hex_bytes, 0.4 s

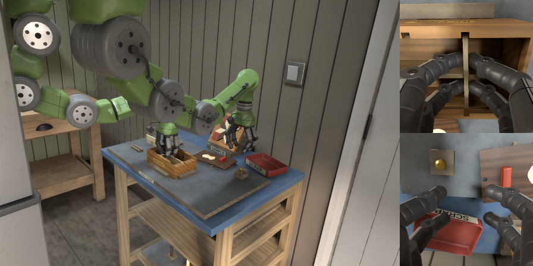R 179 428 1019, 0 100 0, -75 0 67, 41, tips 18 -29 147, 18 29 147, -18 29 147, -18 -29 147. L -106 484 1038, 1 100 -1, -66 1 75, 0, tips 19 7 146, 18 -9 146, -18 -7 146, -18 8 146. Base. Camera 1347, 2 35 94, 100 -5 0

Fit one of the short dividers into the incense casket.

800800800800800800AAA8008008008008008008008008008008008008018097F6800800800F2B8008A78388007288528007278538008C1847800800800
